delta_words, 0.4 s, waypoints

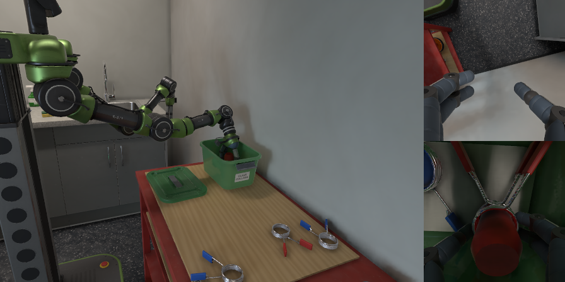R 103 544 1227, 0 100 0, -55 0 83, 50, tips 0 -33 145, 12 34 146, -12 34 146. L -249 459 1706, 0 100 -1, -3 1 100, 54, tips 0 36 146, 12 -35 147, -12 -35 147. Base. Camera 598, 1 33 94, 100 -3 0

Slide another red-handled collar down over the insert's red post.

R right 1 near 1 open 3t500498500i500502500m500502500 L right 0 tipaway 0 open 1t500500500i500499500m500499500 B500500500
